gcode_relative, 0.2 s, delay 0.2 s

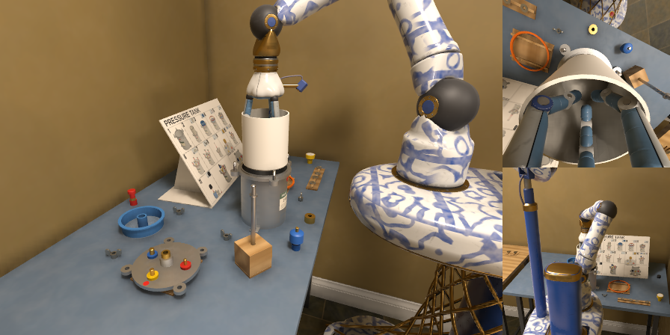R 457 33 256, -1 0 -100, 17 99 0, 17, tips 0 -17 146, 15 9 146, -14 8 146. Base. Camera 257 726 453, 30 -88 -38, -95 -32 0

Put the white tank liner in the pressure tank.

G91 G1 X0.0 Y0.0 Z-5.5 A0.0 B0.0 C0.0 S45.1
M100 (thumb) 0.0 -1.0 0.4
M100 (index) 1.0 0.0 0.0
